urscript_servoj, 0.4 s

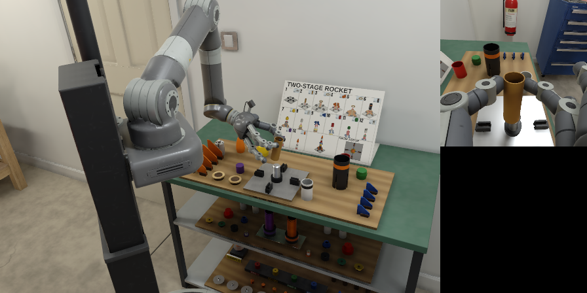R joints -48 63 6 107 -103 95 -129, 501 165 192, 56 -77 -31, -81 -59 1, 25, tips 0 -25 175, 30 95 176, 0 23 177, -30 95 176. Torso joints 907. Base. Camera -65 -970 912, 26 83 -50, 94 -34 -9
servoj([-0.8300, 1.0918, 0.1019, 1.8663, -1.7919, 1.6609, -2.2462])
rq_move(213)
set_thumb([0.000, -0.025, 0.175])
set_index([0.030, 0.095, 0.176])
set_middle([0.000, 0.023, 0.177])
set_ring([-0.030, 0.095, 0.176])
set_torso([0.907])
set_base([0.000, 0.000, 0.0000])

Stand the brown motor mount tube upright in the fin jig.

servoj([-0.9656, 1.2571, 0.0024, 1.7556, -1.8020, 1.8276, -2.2674])
rq_move(237)
set_thumb([0.000, -0.008, 0.168])
set_middle([0.000, -0.004, 0.165])
